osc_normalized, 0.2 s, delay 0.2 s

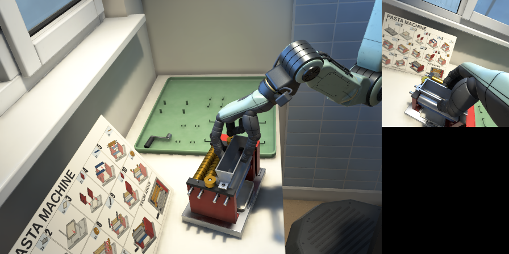R 126 523 173, -14 25 -96, 85 53 1, 31, tips 20 31 148, 30 82 150, 8 80 149, -13 52 68. Base. Camera -366 913 720, 70 -40 -59, -56 -82 -11

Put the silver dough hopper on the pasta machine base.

[-0.002, -0.003, -0.028, 0.000, 0.000, 0.000, 0.72, 0.000, 0.000, 0.000, 0.000, 0.000, 0.000, 0.000, 0.000, 0.000, 0.000, 0.000, 0.000, 0.000, 0.000, 0.000]
